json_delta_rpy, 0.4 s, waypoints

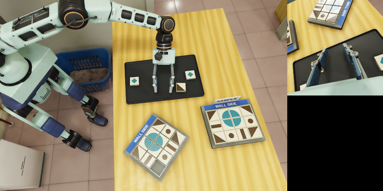R 624 246 59, 24 -59 -77, -93 -37 0, 55. Base. Camera 793 -155 880, -26 36 -90, 90 43 -9

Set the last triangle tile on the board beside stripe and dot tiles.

{"arm": {"position": {"x": 0.6, "y": 0.5, "z": -0.7}, "rotation": {"roll": -0.3, "pitch": 0.0, "yaw": 0.8}}, "base": {"forward": 39.8, "left": 36.4, "turn_left": 0.1}}
